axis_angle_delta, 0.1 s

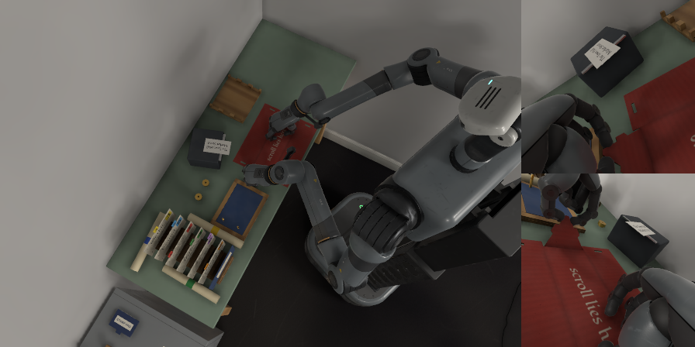R 520 98 802, -6 14 -99, 46 88 10, 16, tips 17 24 107, 26 69 108, 6 44 75, -13 40 67. L 445 273 831, 0 0 -100, -80 -60 0, 1, tips 17 -35 106, 25 -61 109, 6 -44 67, -13 -42 60. Base. Camera 100 537 2267, 23 -19 -95, -66 -76 -1

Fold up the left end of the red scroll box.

right position: -0.1 -0.1 -0.9; rotation: 0.93 0.37 -0.04 0.3; gripper: 1.8; thumb: -0.2 -0.1 0.3; index: 0.0 0.0 0.0; middle: 0.0 0.0 0.0; ring: 0.0 0.0 -0.1
left position: 0.6 -1.2 0.5; rotation: -0.13 0.18 -0.98 0.2; gripper: 0.0; thumb: 0.0 0.0 0.1; index: 0.0 0.3 -0.1; middle: 0.0 0.0 0.0; ring: 0.0 0.0 0.0
base: 0.0 0.0 0.0
